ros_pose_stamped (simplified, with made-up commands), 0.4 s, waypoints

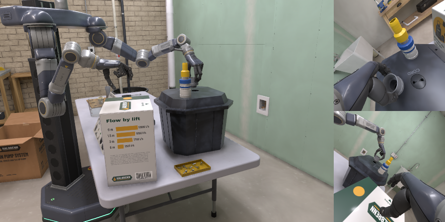R 421 -144 934, 30 30 -91, 66 62 42, 67, tips 15 6 125, 24 88 125, 7 87 125, -10 40 66, -21 39 59. L 650 258 888, 0 0 -100, -76 65 0, 49, tips 16 -14 124, 24 -79 125, 6 -78 125, -10 -43 56, -22 -42 51. Base. Camera 973 -1095 1107, -33 90 -28, 94 33 -4
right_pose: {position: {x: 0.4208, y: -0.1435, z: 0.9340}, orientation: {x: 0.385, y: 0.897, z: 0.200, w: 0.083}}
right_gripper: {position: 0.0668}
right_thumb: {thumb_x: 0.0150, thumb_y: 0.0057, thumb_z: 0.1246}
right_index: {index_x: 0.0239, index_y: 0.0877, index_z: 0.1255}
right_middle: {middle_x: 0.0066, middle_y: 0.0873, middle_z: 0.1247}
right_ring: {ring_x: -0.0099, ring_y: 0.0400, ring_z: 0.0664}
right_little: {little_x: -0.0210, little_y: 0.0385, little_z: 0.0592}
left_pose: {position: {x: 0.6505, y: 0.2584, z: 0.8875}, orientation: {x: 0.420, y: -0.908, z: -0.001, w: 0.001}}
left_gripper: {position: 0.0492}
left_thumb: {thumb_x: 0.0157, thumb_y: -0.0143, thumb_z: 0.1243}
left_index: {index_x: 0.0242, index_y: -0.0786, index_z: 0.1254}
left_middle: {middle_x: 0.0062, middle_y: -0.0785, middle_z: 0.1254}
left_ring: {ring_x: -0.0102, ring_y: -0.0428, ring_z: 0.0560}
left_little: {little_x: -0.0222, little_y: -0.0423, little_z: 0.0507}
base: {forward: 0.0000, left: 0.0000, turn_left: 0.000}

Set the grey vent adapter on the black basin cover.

right_pose: {position: {x: 0.4199, y: -0.1403, z: 0.9349}, orientation: {x: 0.386, y: 0.898, z: 0.194, w: 0.083}}
right_gripper: {position: 0.0670}
right_thumb: {thumb_x: 0.0159, thumb_y: 0.0049, thumb_z: 0.1238}
right_index: {index_x: 0.0239, index_y: 0.0874, index_z: 0.1260}
right_middle: {middle_x: 0.0061, middle_y: 0.0872, middle_z: 0.1244}
right_ring: {ring_x: -0.0100, ring_y: 0.0400, ring_z: 0.0662}
right_little: {little_x: -0.0207, little_y: 0.0386, little_z: 0.0592}
left_pose: {position: {x: 0.6495, y: 0.2616, z: 0.8876}, orientation: {x: 0.419, y: -0.908, z: 0.003, w: 0.000}}
left_gripper: {position: 0.0347}
left_thumb: {thumb_x: 0.0167, thumb_y: -0.0365, thumb_z: 0.1203}
left_index: {index_x: 0.0229, index_y: -0.0664, index_z: 0.1233}
left_middle: {middle_x: 0.0061, middle_y: -0.0671, middle_z: 0.1224}
left_ring: {ring_x: -0.0105, ring_y: -0.0422, ring_z: 0.0556}
left_little: {little_x: -0.0218, little_y: -0.0423, little_z: 0.0505}
base: {forward: 0.0017, left: -0.0035, turn_left: -0.006}
